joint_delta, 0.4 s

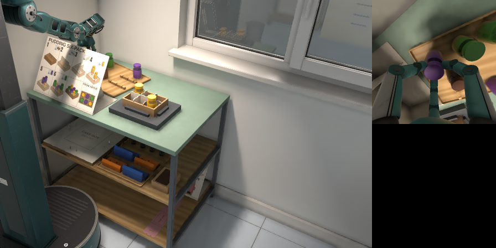R joints -7 54 37 39 -102 78, 607 132 908, 0 0 -100, 40 -92 0, 37, tips 0 -26 152, 24 14 152, -23 13 152. Torso joints 706. Base. Camera -911 -1135 1795, 77 32 -56, 42 -90 6

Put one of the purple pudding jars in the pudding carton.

R522454732539426695485t500519492i476486487m522487488 B500500500
